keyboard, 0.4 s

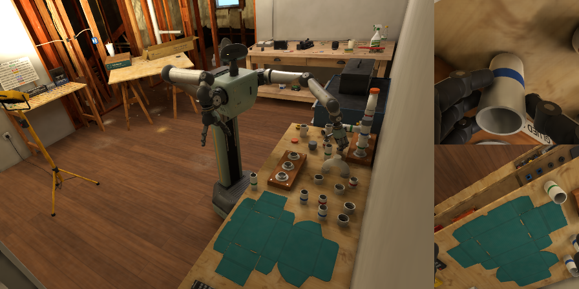R -97 702 1121, 10 99 -13, 83 -1 55, 126, tips 0 -75 145, 23 74 147, 0 74 147, -23 74 147. L 685 1037 1402, 25 97 4, -16 0 99, 36, tips 0 24 144, 23 -21 145, 0 -30 147, -23 -21 145. Base. Camera 1102, -7 55 83, 99 13 0

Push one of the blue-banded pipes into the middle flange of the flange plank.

L> x16 thumb 0 -5 -2 index 0 6 -1 middle 0 9 -3 ring 0 6 -2
